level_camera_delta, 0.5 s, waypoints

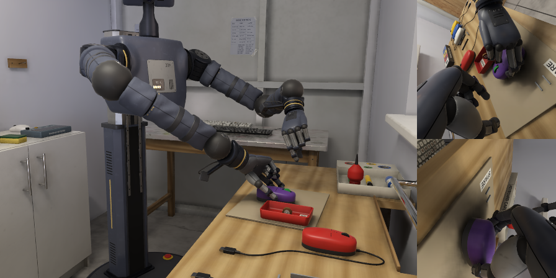R 193 327 967, 68 65 -33, 42 2 91, 50, tips 13 13 124, 23 79 125, 5 78 125, -10 43 55, -22 42 51. L 270 239 1059, 31 94 -15, 44 0 90, 19, tips 15 -23 124, 15 -71 126, 6 -44 75, -10 -40 66, -21 -39 59. Base. Camera 358, 0 18 98, 100 -1 0

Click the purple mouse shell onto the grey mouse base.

R499501499497498502506t502496500i500504500m500503500r500499501l500500500 L500500500500500500499t500500501i500501500m500500500r500500500l500500501 B500500500
